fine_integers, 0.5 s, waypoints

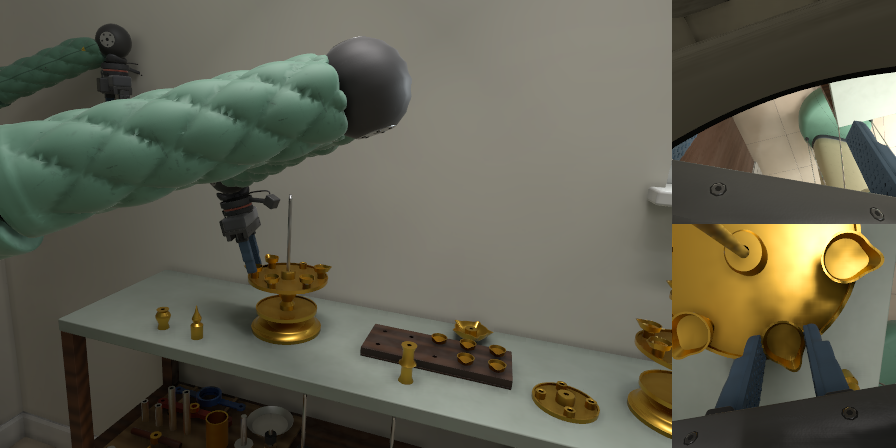R 669 -14 154, 19 -20 -96, -72 -69 0, 33. L 562 521 431, 0 0 -100, 0 -100 0, 110. Base. Camera 150 -852 500, 65 72 -24, 75 -66 6
66916,-1384,15446,27663,-11753,3852,3265,56154,52124,43071,-31411,-8,33,11000,0,0,0

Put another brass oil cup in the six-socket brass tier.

66821,-1553,17412,27673,-11758,3858,4765,56185,52129,43054,-31419,-7,30,11000,-5,-3,1
